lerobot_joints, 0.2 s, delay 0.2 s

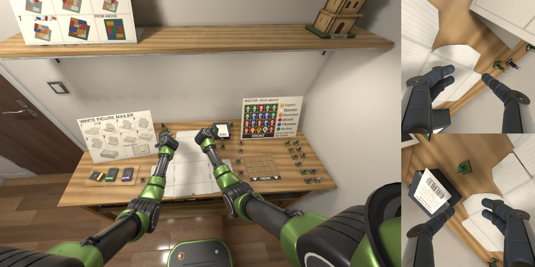R joints -16 25 66 -56 -57 -106, 728 -149 99, 34 -17 -92, -71 59 -37, 49, tips 0 -33 146, 12 33 147, -12 33 147. L joints -12 22 68 -47 -40 -107, 743 135 84, 45 -6 -89, 77 53 36, 49, tips 0 34 145, 12 -33 147, -12 -33 147. Torso joints 712. Base. Head -5 50. Camera 113 -7 894, 64 -6 -77, -10 -100 0
{"right_j1.pos": -16.3, "right_j2.pos": 25.4, "right_j3.pos": 65.6, "right_j4.pos": -55.5, "right_j5.pos": -57.1, "right_j6.pos": -105.9, "right_grip.pos": 39, "right_thumb_x.pos": 0.0, "right_thumb_y.pos": -33.4, "right_thumb_z.pos": 145.5, "right_index_x.pos": 11.5, "right_index_y.pos": 32.7, "right_index_z.pos": 146.7, "right_middle_x.pos": -11.5, "right_middle_y.pos": 32.7, "right_middle_z.pos": 146.7, "left_j1.pos": -12.4, "left_j2.pos": 21.8, "left_j3.pos": 67.6, "left_j4.pos": -46.8, "left_j5.pos": -40.3, "left_j6.pos": -106.6, "left_grip.pos": 39, "left_thumb_x.pos": 0.0, "left_thumb_y.pos": 33.8, "left_thumb_z.pos": 145.3, "left_index_x.pos": 11.5, "left_index_y.pos": -32.6, "left_index_z.pos": 146.6, "left_middle_x.pos": -11.5, "left_middle_y.pos": -32.6, "left_middle_z.pos": 146.6, "t1.pos": 712.5, "forward.pos": 0.0, "left.pos": 0.0, "turn_left.pos": 0.0, "pan.pos": -5.5, "tilt.pos": 49.8}

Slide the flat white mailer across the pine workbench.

{"right_j1.pos": -14.1, "right_j2.pos": 18.5, "right_j3.pos": 70.6, "right_j4.pos": -49.9, "right_j5.pos": -41.0, "right_j6.pos": -121.9, "right_grip.pos": 19, "right_thumb_x.pos": 0.0, "right_thumb_y.pos": -22.3, "right_thumb_z.pos": 144.6, "right_index_x.pos": 11.5, "right_index_y.pos": 23.0, "right_index_z.pos": 145.8, "right_middle_x.pos": -11.5, "right_middle_y.pos": 23.0, "right_middle_z.pos": 145.8, "left_j1.pos": -12.7, "left_j2.pos": 17.8, "left_j3.pos": 71.7, "left_j4.pos": -49.1, "left_j5.pos": -41.0, "left_j6.pos": -122.8, "left_grip.pos": 21, "left_thumb_x.pos": 0.0, "left_thumb_y.pos": 23.8, "left_thumb_z.pos": 145.4, "left_index_x.pos": 11.5, "left_index_y.pos": -23.9, "left_index_z.pos": 146.7, "left_middle_x.pos": -11.5, "left_middle_y.pos": -23.9, "left_middle_z.pos": 146.7, "t1.pos": 712.4, "forward.pos": 0.0, "left.pos": 0.2, "turn_left.pos": 0.0, "pan.pos": -5.5, "tilt.pos": 49.8}
